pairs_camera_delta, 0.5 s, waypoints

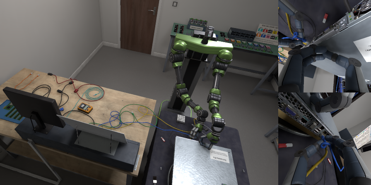R 454 386 1362, -62 64 -46, -43 -76 -49, 4, tips 0 -8 145, 12 9 145, -12 16 147. L 499 423 1291, -55 64 53, 44 76 -47, 0, tips 0 4 128, 12 -4 127, -12 -4 130. Base. Camera 2107, 8 -70 -70

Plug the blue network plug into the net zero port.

R: position x=-8 y=+1 z=+0 rotation rx=-2.9 ry=-9.9 rz=-13.3 grip=-4 thumb thumb_x=+0 thumb_y=+12 thumb_z=-5 index index_x=+0 index_y=-16 index_z=-8 middle middle_x=+0 middle_y=+0 middle_z=+0 | L: position x=-1 y=+5 z=+6 rotation rx=+0.4 ry=-0.2 rz=-0.3 grip=+1 thumb thumb_x=+0 thumb_y=-1 thumb_z=+0 index index_x=+0 index_y=+0 index_z=+3 middle middle_x=+0 middle_y=+0 middle_z=-1 | base forward=+0 left=+1 turn_left=+0.0
